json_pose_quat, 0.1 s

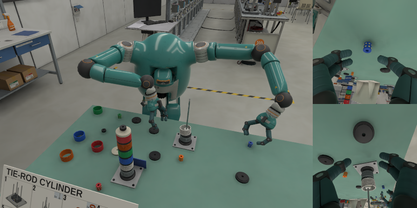R 449 -20 69, 18 29 -94, -87 50 -1, 64, tips 0 -41 141, 12 41 142, -12 41 142. L 540 436 46, 18 -47 -86, 86 50 -9, 55, tips 0 37 134, 12 -36 135, -12 -35 135. Base. Camera 1316 -42 746, -84 0 -54, 0 100 1
{"right": {"position": [0.449, -0.020, 0.069], "rotation": [0.151, -0.494, 0.852, 0.084], "gripper": 0.064, "thumb": [0.000, -0.041, 0.141], "index": [0.012, 0.041, 0.142], "middle": [-0.012, 0.041, 0.142]}, "left": {"position": [0.540, 0.436, 0.046], "rotation": [0.201, 0.473, 0.841, -0.168], "gripper": 0.055, "thumb": [0.000, 0.037, 0.134], "index": [0.012, -0.036, 0.135], "middle": [-0.012, -0.035, 0.135]}, "base": [0.000, 0.000, 0.000]}

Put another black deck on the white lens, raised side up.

{"right": {"position": [0.434, -0.054, 0.043], "rotation": [0.127, -0.497, 0.856, 0.068], "gripper": 0.065, "thumb": [0.000, -0.042, 0.141]}, "left": {"position": [0.539, 0.436, 0.045], "rotation": [0.200, 0.473, 0.841, -0.168], "index": [0.012, -0.035, 0.135]}}
